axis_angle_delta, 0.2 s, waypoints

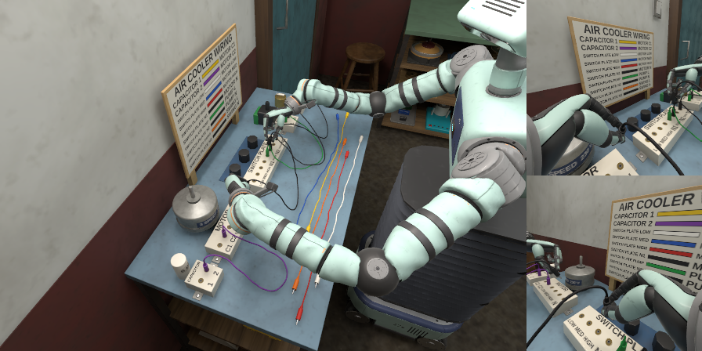R 630 68 906, -3 69 -72, 93 28 23, 1, tips 13 30 105, 14 49 106, 6 37 53. L 630 275 905, -3 -70 -71, -93 28 -24, 0, tips 8 -29 105, 16 -46 106, 5 -38 53. Base. Camera 357 804 1581, 26 -63 -74, -93 -36 -2

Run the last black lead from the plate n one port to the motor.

right position: 1.8 -0.1 -2.7; rotation: 0.00 1.00 -0.07 7.5; gripper: 0.0; thumb: 0.2 1.5 -0.5; index: 0.1 -1.4 -0.5; middle: 0.0 0.0 0.0
left position: 1.7 -0.1 -2.6; rotation: 0.09 0.99 0.07 7.6; thumb: 0.6 -1.8 -0.6; index: 0.0 1.6 -0.6; middle: 0.0 0.0 0.0
base: 0.0 0.0 0.0
